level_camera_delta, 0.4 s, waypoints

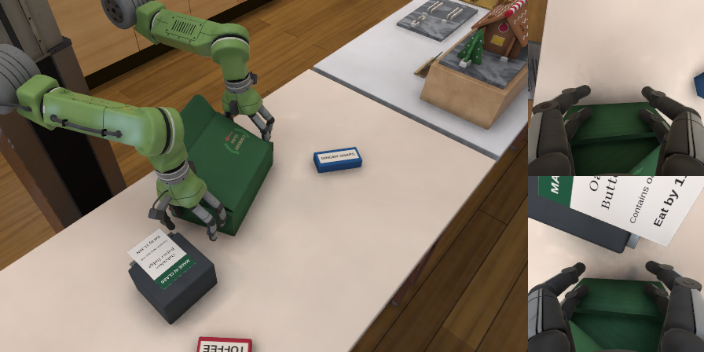R -151 704 503, 13 99 -5, -92 14 36, 85, tips 19 -51 146, 18 50 147, -18 51 147, -18 -51 147. L -43 704 774, 13 99 -5, 92 -14 -36, 72, tips 19 44 146, 18 -44 146, -18 -45 147, -18 44 146. Base. Camera 1570, -1 74 67, 100 1 0

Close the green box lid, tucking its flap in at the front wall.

R489488489499508501500i500500500m500500500r500500500 L515492497500508499499t500499500i500499500m500502499r500500500 B500500500
